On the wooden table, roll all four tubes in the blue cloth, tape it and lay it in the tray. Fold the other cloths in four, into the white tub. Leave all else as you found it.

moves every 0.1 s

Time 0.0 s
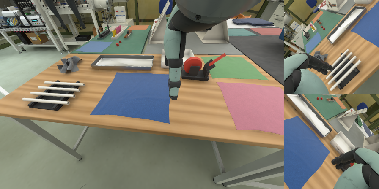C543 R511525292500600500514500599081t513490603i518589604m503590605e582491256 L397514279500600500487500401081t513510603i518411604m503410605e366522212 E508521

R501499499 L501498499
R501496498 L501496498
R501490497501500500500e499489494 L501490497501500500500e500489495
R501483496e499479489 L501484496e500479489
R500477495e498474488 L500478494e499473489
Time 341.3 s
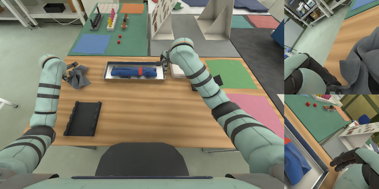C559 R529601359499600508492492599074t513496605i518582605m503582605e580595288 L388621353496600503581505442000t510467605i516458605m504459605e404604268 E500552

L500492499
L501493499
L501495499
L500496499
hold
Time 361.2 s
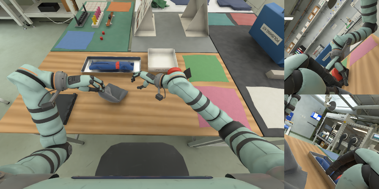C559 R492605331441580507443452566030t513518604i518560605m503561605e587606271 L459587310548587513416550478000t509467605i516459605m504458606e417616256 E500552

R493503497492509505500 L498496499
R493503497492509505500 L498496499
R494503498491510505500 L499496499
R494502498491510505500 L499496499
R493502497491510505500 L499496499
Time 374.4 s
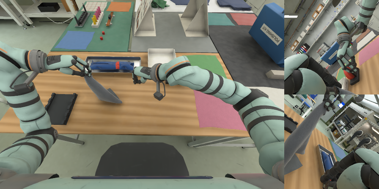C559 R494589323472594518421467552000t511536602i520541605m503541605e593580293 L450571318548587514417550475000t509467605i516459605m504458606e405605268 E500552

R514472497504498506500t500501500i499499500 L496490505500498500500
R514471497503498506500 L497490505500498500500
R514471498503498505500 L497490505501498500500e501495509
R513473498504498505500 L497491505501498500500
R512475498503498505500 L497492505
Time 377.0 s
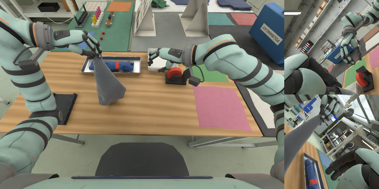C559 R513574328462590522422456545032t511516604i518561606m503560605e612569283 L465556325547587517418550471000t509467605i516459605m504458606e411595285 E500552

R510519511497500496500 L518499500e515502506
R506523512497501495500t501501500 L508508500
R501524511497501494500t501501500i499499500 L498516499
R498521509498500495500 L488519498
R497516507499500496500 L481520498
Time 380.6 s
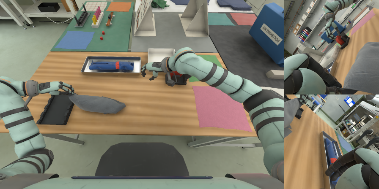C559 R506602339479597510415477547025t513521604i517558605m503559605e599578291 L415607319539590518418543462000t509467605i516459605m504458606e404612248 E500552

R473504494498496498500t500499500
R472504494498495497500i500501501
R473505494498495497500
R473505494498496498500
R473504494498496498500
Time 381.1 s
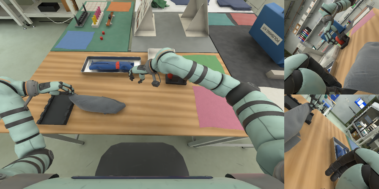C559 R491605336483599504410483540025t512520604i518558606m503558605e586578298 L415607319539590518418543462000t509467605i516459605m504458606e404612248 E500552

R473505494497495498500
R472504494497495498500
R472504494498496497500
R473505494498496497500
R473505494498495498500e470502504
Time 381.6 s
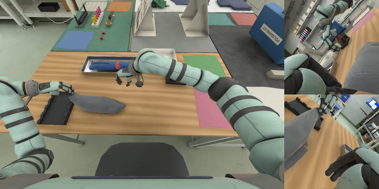C559 R475609334489599498406490532025t512520604i518558606m503558605e570577303 L415607319539590518418543462000t509467605i516459605m504458606e404612248 E500552

R473504495498495498500
R474504495498496498500
R473504494498496498500
R473505494498495498500
R474506494498495498500
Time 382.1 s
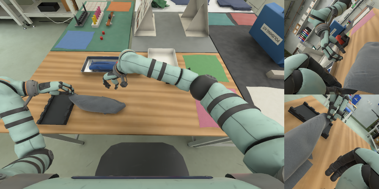C559 R459612331494600492403496524025t512520604i518558606m503558605e553576304 L415607319539590518418543462000t509467605i516459605m504458606e404612248 E500552

R476509492499497498500
R479513490499498499500
R485516490
R491517490
R496515491501500500500
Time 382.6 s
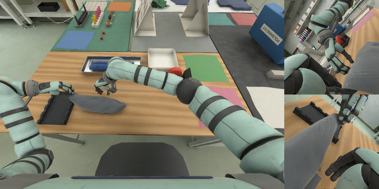C559 R449621326496599490402499520025t512520604i518558606m503558605e542578301 L415607319539590518418543462000t509467605i516459605m504458606e405612248 E500552

R498512493
R500508495
R501504497
R501501498
hold
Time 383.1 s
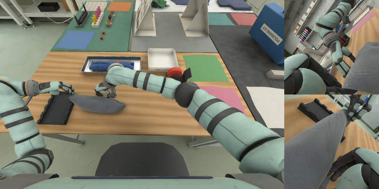C559 R448626324497599490402499520025t512520604i518558606m503558605e541580300 L415607319539590518418543462000t509467605i516459605m504458606e405612248 E500552

hold
R502499499
R502500499
R502501498
R502502497
R502502497
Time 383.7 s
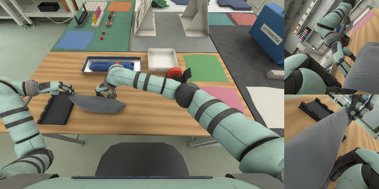C559 R449627324497599490402499520025t512520604i518558606m503558605e542581299 L415607319539590518418543462000t509467605i516459605m504458606e405612248 E500552

R501501498
R501500499
R501500499
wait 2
Rt500505500i500494499m500496500
hold
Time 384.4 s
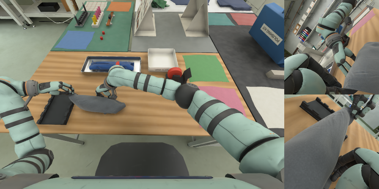C559 R449628324496599490402498520024t513521604i518557606m503557605e542582299 L415607319539590518418543462000t509467605i516459605m504458606e404612248 E500552

Ri500494500
Rt500504500i500496500m500496500
Rt500504500i500496500
Rt500504500i500495500m500496501
Rt500504500i500496500m500496501
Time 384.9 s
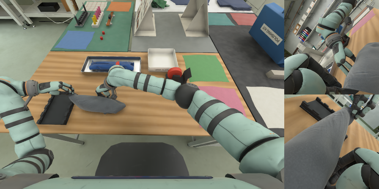C559 R449628324497599490402499520011t513527604i518549605m503551605e541582299 L415607319539590518418543462000t509467605i516459605m504458606e404612248 E500552

Rt500504500i500495500m500496500
Rt500504500i500495500m500495500
Rt500504500i500495500m500496500
Rt500505500i500494499m500496500
Rt500505500i500494499m500496501
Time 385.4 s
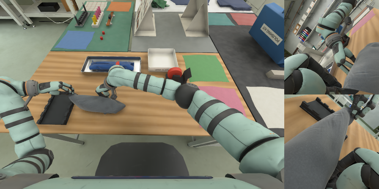C559 R449628324497599490402498520001t513531605i518544606m503544605e541582299 L415607319539590518418543462000t509467605i516459605m504458606e404612248 E500552

Rt500506499i500494498m500496500
Rt500502499m500495500
Rt500508498i499495498m500498499
Rt501518494i498489496m501496498
Rt503527489i498485493m501494496
R501500499t503529487i498482491m501492495
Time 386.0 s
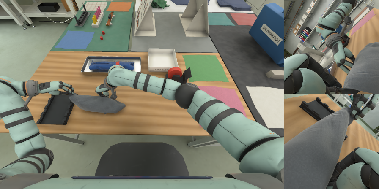C559 R449627324497599490402499520000t512531605i517542605m504542606e541582299 L415607319539590518418543462000t509467605i516459605m504458606e404612248 E500552

R500500499
R499500499
R498500499i498482491
R498500499
R498500500
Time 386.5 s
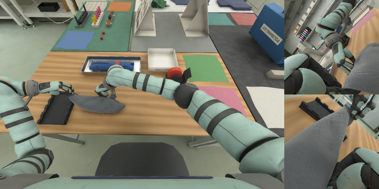C559 R448627324497599490402499520000t513531605i518542605m505543606e540581299 L415607319539590518418543462000t509467605i516459605m504458606e404612248 E500552

R498500500
hold
R500500499
R500500499
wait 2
R501499500
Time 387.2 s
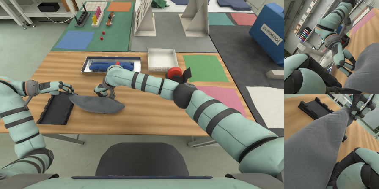C559 R447627324497599490402499520000t513531605i518542605m505543606e539581299 L415607319539590518418543462000t509467605i516459605m504458606e404612248 E500552

R502497501
R503494503
R503490505
R503488506
R504488506
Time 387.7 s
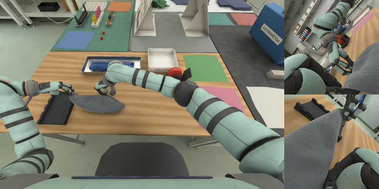C559 R448624327497599490402499520000t513531605i518541605m505543606e540579300 L415607319539590518418543462000t509467605i516459605m504458606e404612248 E500552

R504490505
R503492504
R502494503
R502495501
hold
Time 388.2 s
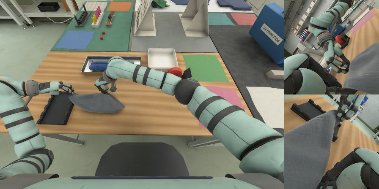C559 R449621329497599490402499520000t513531605i518541605m505543606e540577301 L415607319539590518418543462000t509467605i516459605m504458606e405612248 E500552

R501498499
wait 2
R503496500 L502497500
R505493501501500501500 L504494501
R509489504502501502500 L506490502
R513484506502501502500 L508487503500501500500
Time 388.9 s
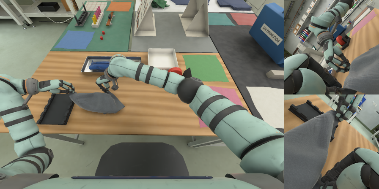C559 R451618331495600492402497521000t513531605i518541605m505543606e543577302 L417604320539590518418543463000t509467605i516459605m504458606e404612249 E500552

R516481508503501502500 L510484504
R518479509503502503500 L512482504500502500500
R519477510503502503500 L512481505e498494513
R518477510504501503500 L511481505500501500500e499494514
R518478509504501502500 L512482505500501500500
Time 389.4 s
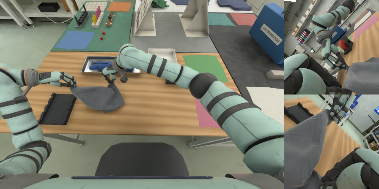C559 R460606337490599499403490523000t513531605i518541605m505543606e554574305 L422595323539591516416542465000t509467605i516459605m504458606e402609255 E500552

R519478508503502502500 L512482505500502500500
R519477506503502503500 L512481505
R519477503503501504500 L512481505500501500500
R520477501502501504500 L513482505
R521477499501501504500 L513482505e502494515
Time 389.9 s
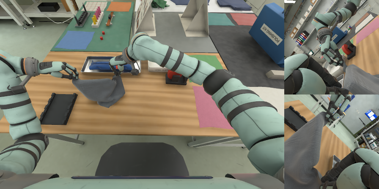C559 R471594340483598505405483525000t513531605i518541605m505543606e565571306 L429586327539591515416542466000t509467605i516459605m504458606e400605261 E500552

R520476497501501504500 L513482504501501500500e503494515
R520477496501501503500 L513482504e502493515
R520477496501501503500 L513482504
R520477496500501504500 L513482505
R521477496500501504500 L513482505500501500500
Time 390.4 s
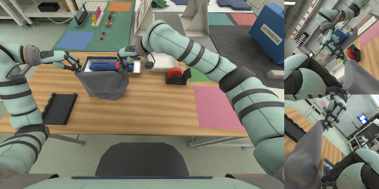C559 R481582338477597507407476527000t513531605i518542605m505543606e577568305 L436576330539591515415542468000t509467605i516459605m504458606e400601269 E500552

R521477495501501504500 L512482504
R520477495501501504500 L512482504
R520477495501501504500 L513482504e505492516
R520477496501501504500 L513482505
R520478496501501504500 L513483505500501500500
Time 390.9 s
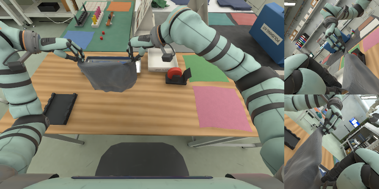C559 R492569336469595510410468529000t513531605i518541605m505543606e588564302 L442567333539591515415542468000t509467605i516459605m504458606e400595277 E500552

R518479496501500503500 L512484504
R517481496501500503500 L510485503
R514484496500501503500 L508487502
R511487497500501502500 L507489502
R507491498 L505493501
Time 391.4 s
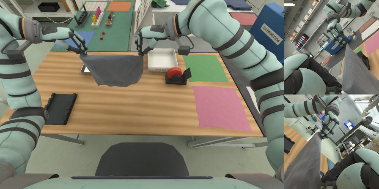C559 R500561335465593512412463529000t513531605i518541605m505543606e596561299 L447561335539591514415542469000t509467605i516459605m504458606e401590282 E500552

R504494498500500501500 L503495500
R502496499
hold
hold
hold
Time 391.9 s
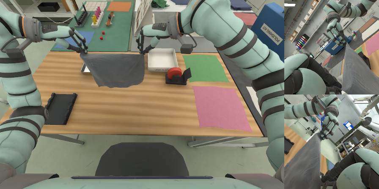C559 R500560335464593511412463529000t513531605i518541605m505543606e597560299 L447560335539591514415542469000t509467605i516459605m504458606e401589283 E500552

hold
L500499499500501500500
hold
hold
R500499502 L501499502
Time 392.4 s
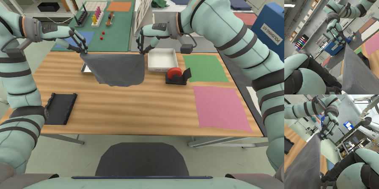C559 R500560335464593511412463529000t513531605i518541605m505543606e597560299 L447560335540591514415542469000t509467605i516459605m504458606e401589283 E500552

R500500505 L501500506e507500505
R501502511500500499500 L501501512500501501500e509498509
R501503518 L501502518500501502500e510495512
R500504523500500499500 L500504523499501502500e511492513
R500505525500500498500 L500505524500501503500e512491514
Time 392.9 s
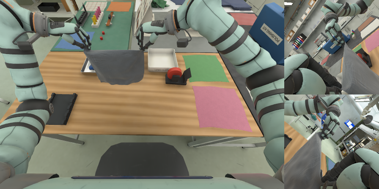C559 R500563345466593511411465529000t513531605i518541605m505543606e593561300 L447563345538592512413539471000t509467605i516459605m504458606e405587288 E500552

R500510520 L501510520500501502500
R501516514 L501516514500501502500
R501520502 L501519502
R501520490 L500520490
R500515479 L500515480
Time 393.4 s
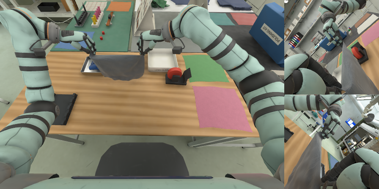C559 R500573347467594511411465529000t513531605i518541605m505543606e591566299 L447573347536593512412537472000t509467605i516459605m504458606e408590287 E500552

R500511473500500499500 L500510474e498517483
R500511473 L500510473
R500513475 L501513475
R501515477e506516490 L501515477
R501516477 L500516477
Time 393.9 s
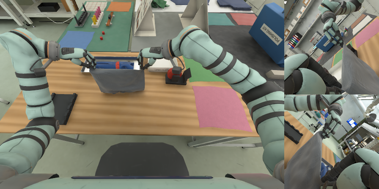C559 R500581334468594511411466530000t513531605i518541605m505543606e597572295 L447581334535593512412537472000t509467605i516459605m504458606e407600276 E500552

R500516477 L500517477
R500516477 L501517477e504516478
R500517477 L501517477e506516478
R501517477 L500516478e505514477
R501517477 L500516478e504513476
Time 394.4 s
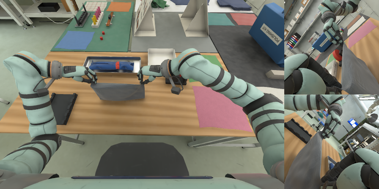C559 R500591322468594511411466529000t513531605i518541605m505543606e600580288 L447591322536593512412538472000t509467605i516459605m504458606e408609263 E500552

R500517478 L500516478e505513476
R500516479 L500516479
R500513481 L501514481
R500511484 L501511484
R500509487 L500508487
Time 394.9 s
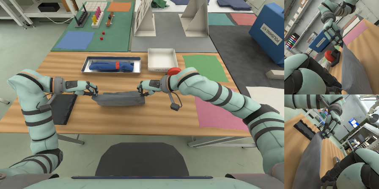C559 R500600312468594511411466529000t513531605i518541605m505543606e602587281 L447599312536593512412537472000t509467605i516459605m504458606e411615250 E500552

R500505491 L500505492
R501502495 L500503495
hold
R500499499
hold
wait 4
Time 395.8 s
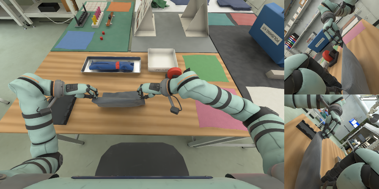C559 R500601310468594511411466529000t513531605i518541605m505543606e602589280 L447601311536593512412537472000t509467605i516459605m504458606e411616247 E500552

R500500501499500500500 L500499501499500500500
R500501504498499499500 L500500504498501501500
R500502509497499498500 L500502508497501501500
R499503514495499498500 L500504512496501502500e500496515
R498505518494498497500 L500505516494502503500e498494519
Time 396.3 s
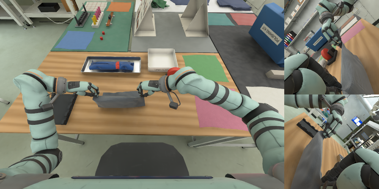C559 R500602315470595505410470530000t513531605i518541605m505543606e601587283 L447603314534594506411534471000t509467605i516459605m504458606e410615251 E500552

R498506520493497497500 L500506518493503503500e496492521
R499508520493497497500 L499508517493503503500
R499509518493497496500 L499509516493502503500
R498511517492497496500 L500510515492503504500
R498513517491496496500 L500512515492504504500
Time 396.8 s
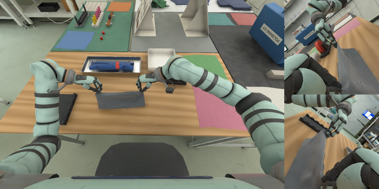C559 R499608325476597489406480528000t513531605i518541605m505543606e595582290 L447608323528595490407524472000t509467605i516459605m504458606e408609262 E500552

R498514515491496496500 L500514514492504505500
R499515514491496496500 L500515513491505505500
R499516513491495496500 L500515512490505505500
R498516512491495496500 L500516510491504504500e506491519
R499515509 L500516508495502503500e510498512
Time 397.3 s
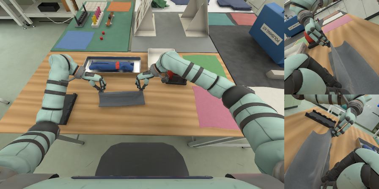C559 R498618332486594469403492522000t512532605i518541605m505543606e584581297 L446618330518594470403512478000t509467605i516459605m504458607e408603272 E500552

R500515505 L500515505e511502506
R500513502500500500500 L500512502
R500510501 L501509500
R501506500 L500506500
R501503500 L500503500
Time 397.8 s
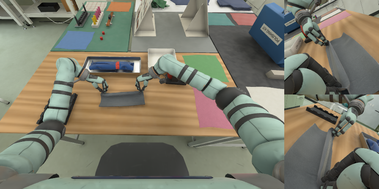C559 R498625335486594468403493521000t512532605i518541605m505543606e580584296 L446625332517594469403511478000t509467605i516459605m504458607e411605273 E500552

hold
hold
hold
hold
Rt503524489i498485493m499492496 L500499500t505482493i500511495m500506496
R501499500t502511495i500498499m499501498 L499498500t505493497i501500499m499498498
